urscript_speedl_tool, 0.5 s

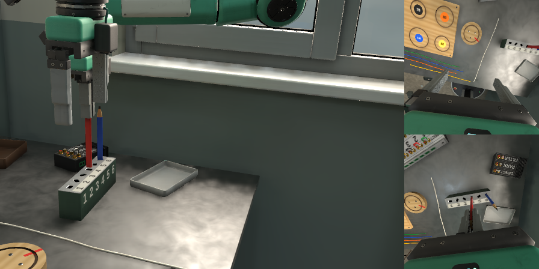R -217 268 892, 1 100 -1, 18 1 98, 6. L -155 174 613, 0 100 0, 18 0 98, 110. Camera 457, 2 32 95, 100 -6 0

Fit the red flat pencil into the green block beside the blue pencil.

speedl(in_tool([0.001, -0.001, 0.024, 0.00, 0.01, 0.00]), a=5) # right
rq_move(255) # right
speedl(in_tool([0.000, 0.000, 0.000, 0.00, 0.00, 0.00]), a=5) # left
rq_move(0) # left
